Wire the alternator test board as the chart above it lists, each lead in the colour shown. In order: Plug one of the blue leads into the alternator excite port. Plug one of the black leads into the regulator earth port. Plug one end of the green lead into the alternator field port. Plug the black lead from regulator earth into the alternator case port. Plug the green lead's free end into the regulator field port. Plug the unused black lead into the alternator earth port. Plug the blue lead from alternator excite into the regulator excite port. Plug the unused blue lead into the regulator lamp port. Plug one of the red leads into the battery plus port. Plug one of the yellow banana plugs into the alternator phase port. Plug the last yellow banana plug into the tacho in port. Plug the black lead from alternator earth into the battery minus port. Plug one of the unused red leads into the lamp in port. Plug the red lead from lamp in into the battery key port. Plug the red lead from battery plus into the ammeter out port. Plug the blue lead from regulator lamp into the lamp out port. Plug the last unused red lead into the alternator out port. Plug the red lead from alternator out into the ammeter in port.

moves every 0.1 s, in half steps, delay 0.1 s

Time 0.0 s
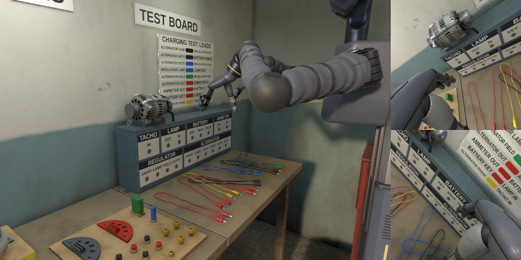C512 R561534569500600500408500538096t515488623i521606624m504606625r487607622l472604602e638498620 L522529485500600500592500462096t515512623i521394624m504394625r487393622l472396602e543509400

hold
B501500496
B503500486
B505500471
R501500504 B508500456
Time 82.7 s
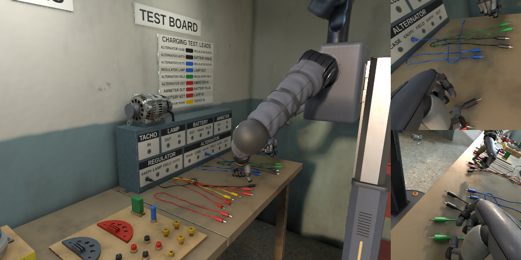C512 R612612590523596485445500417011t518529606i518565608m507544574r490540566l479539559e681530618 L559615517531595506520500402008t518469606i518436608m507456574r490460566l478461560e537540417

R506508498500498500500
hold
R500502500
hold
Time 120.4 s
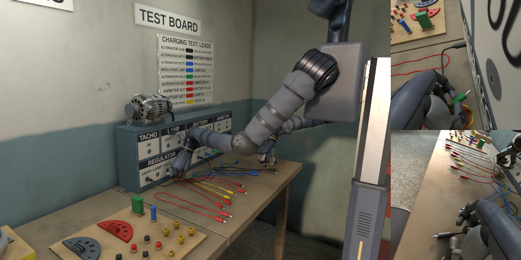C512 R597617561516596477417500445013t517527606i518566608m507543574r490540566l479539559e684554599 L476614530477591535537475590001t521465606i519444607m507455563r490457556l478459551e546560473

R506530491501498502500 L511494509
R505524494 L511494509
R503520498 L510496508
R503516498 L506496505
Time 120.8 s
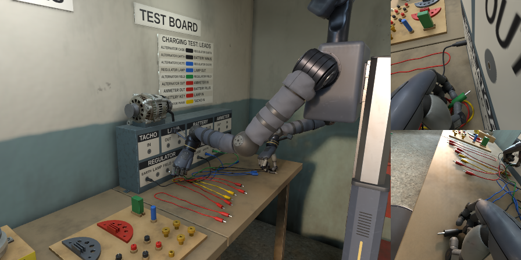C512 R598622559515596477417500444013t518527606i518566608m507543574r490540566l479539559e684556597 L478613532477591535537475589001t521465606i519444607m507455563r490457556l478459551e547560474

hold
hold
hold
Rt500504500i500496500
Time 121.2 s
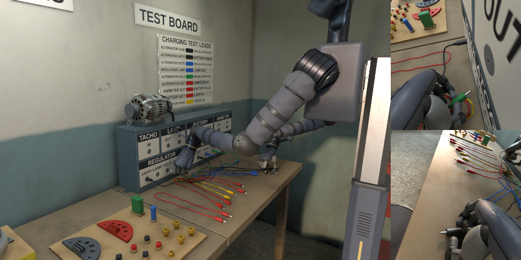C512 R598624559515596478417500444012t518528606i518566608m507543574r490540566l479539559e684556597 L479613533477591535537475590001t521465606i519444607m507455563r490457556l478459551e547560474

Rt500505500i500495500 Lt499488494i502511493
Ri501495500 L500500500
Ri501495500
R500502500i501495500
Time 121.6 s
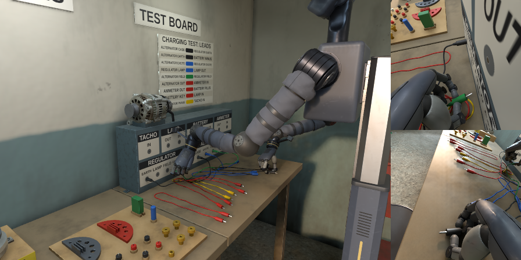C512 R598624559515596478417500444006t518532606i518561608m507543574r490540566l479539559e684556597 L479613533477591535537475590001t518465606i523444608m507455563r490457556l478459551e547560474

Rt500498500i500499500
Rt500508496i501491495m500500499r500501498l500500499
Rt502519489i503483488m500500497r500500497l500500497
Rt503525484i505478483r500500497l501500497 Lt504488494i498512492
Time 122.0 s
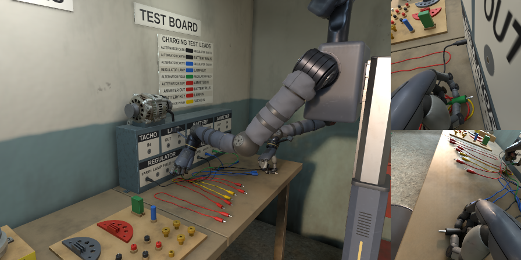C512 R598624559515596478417500444002t518533605i519557606m507543573r490540565l478539559e684556597 L479613533477591535537475590000t518465606i524444608m507455563r490457556l478459551e547560474

Rt503522487i504482487m500500497r500500497
Rt502520489i504482489m500500497r500500497l501501498
Rt501515492i503485492m500500497r500500497l501501498 Li502510494
Rt500511495i502489495m500500497r500500497l500500498
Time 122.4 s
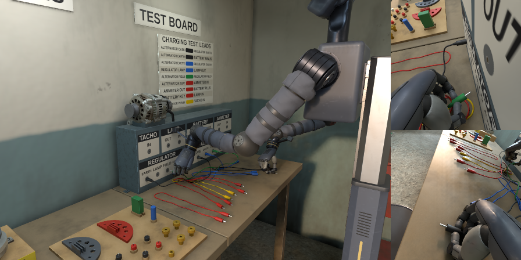C512 R598624559515596477417500444000t519536605i519557607m507543569r490540561l479540555e684556597 L479613533477591535537475590001t520465606i519444607m507455563r490457556l478459551e547560474

Rm500500497r500500497l500500498
R500500500m500500497l500500498
R500494500t501514492i503486492m500500497r499501498l500501498
R500486500t501513492m500500497l500501498
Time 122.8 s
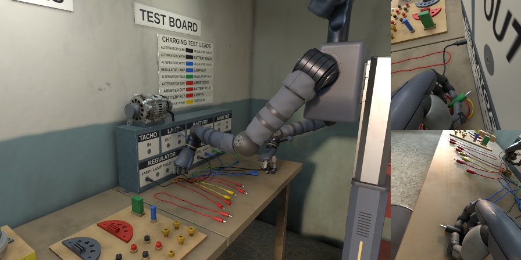C512 R598624559515596477417500444000t518535606i519557607m507543565r491540558l479540553e684556597 L479613533477591535537475590001t520465606i519444608m507455563r490457556l478459551e547560474

R500480500t501511494i503489494m500501498r500501498
R500476500i502489494r500501499l500501499
R500474500m500502499r500502499 Lt500488494i502511493
R500474500
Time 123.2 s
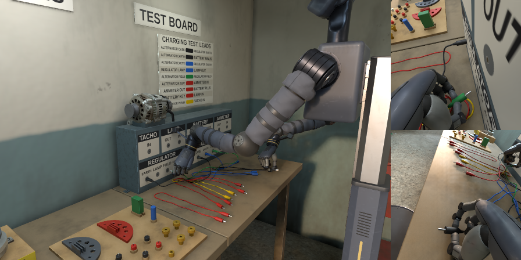C512 R598620559515596478417500444000t517535606i521557608m507544563r490541556l478542551e685555598 L479613533477591535537475590001t520465606i519444608m507455563r490457556l478459551e547560474

R500484500
R500494500
hold
hold
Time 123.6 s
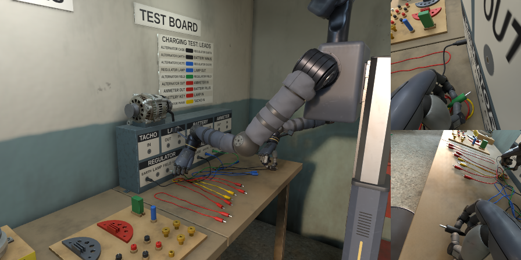C512 R598617559515596477417500444001t518535606i519557608m507546562r490543556l478542551e685554599 L479613533477591535537475590001t520465606i519444608m507455563r490457556l478459551e547560474

L497500500
L494500502
L491500504
L491500504
L491500504
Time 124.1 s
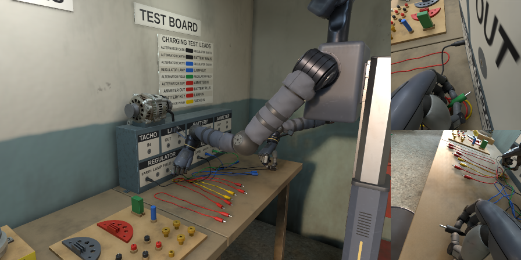C512 R598617559515596477417500444001t518535606i519557608m507546562r490543556l478542551e685554599 L477613533477591535537475590001t520465606i519444608m507455563r490457556l478459551e546559475

L492500506
L493500505501502502500
L494498502502504503500
L495496496502506503500
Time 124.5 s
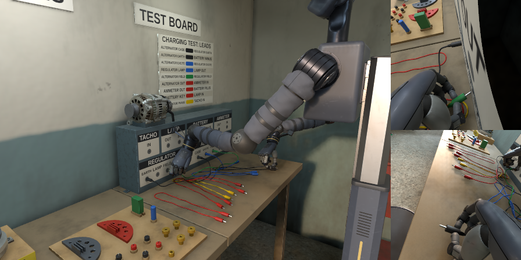C512 R598617559515596477417500444001t518535606i519557608m507546562r490543556l478542551e685554599 L475613534476590536539475589001t520465606i519444608m507455563r490457556l478459551e545559476

L494496492502510503500e493502476
L491496491503512505500
L493494493503510505500
L491494494503510505500t501487493i503513492
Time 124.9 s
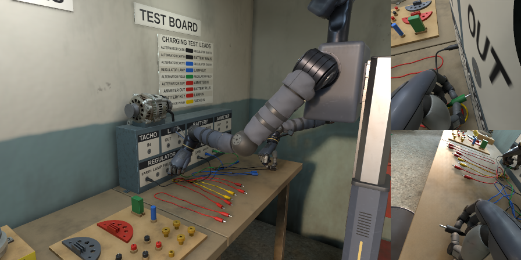C512 R598617559515596477417500444001t518535606i519557608m507546562r490543556l478542551e685554599 L474612533477589539546475585001t518465606i519443608m507455563r490457556l478459551e545560471

L489494495505512504500t502484491i503515490
L487494502507520507500t503482489i504517488
L484494509508526511500t504479486i505520485
L482492513506518508500t504477485i505522483
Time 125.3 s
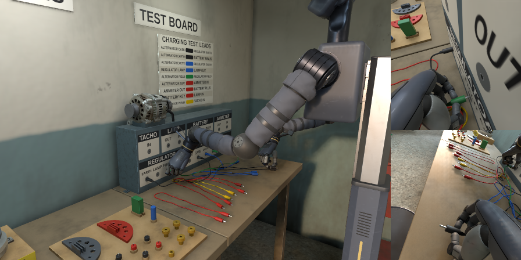C512 R598617559515596477417500444001t518535606i519557608m507546562r490543556l478542551e685554599 L472611533478586546558474577001t518464606i518443608m507455563r490457556l478459551e545561465

L482492513t504475482i506524480
L483492517
L484492519
hold
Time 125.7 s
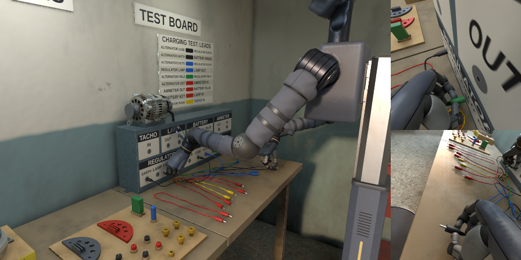C512 R598617559515596478417500444001t518535606i519557608m507546562r490543556l478542551e685554599 L471611533479586546560474576000t516464605i518443608m507455563r490457556l478459551e544560465

L484494516504502502500
hold
R500500503
L490492510
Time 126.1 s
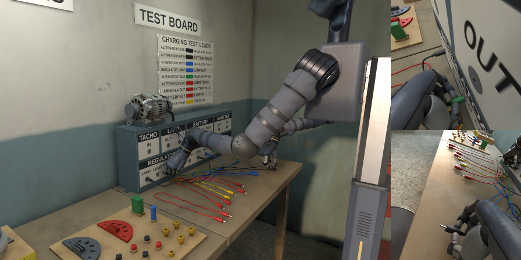C512 R598617559515596478417500444001t518535606i519557608m507546562r490543556l478542551e685554599 L471611534479585547561474575000t516464605i518443608m507455563r490457556l478459551e544560466

R498500501
Lt505478484i506523482
R497498502499504498500 L495492506t502489494i502512493
R496496505499508498500 L500492503t500501500i500500501
R492488510500518497500 L503494500t500502500i500498500
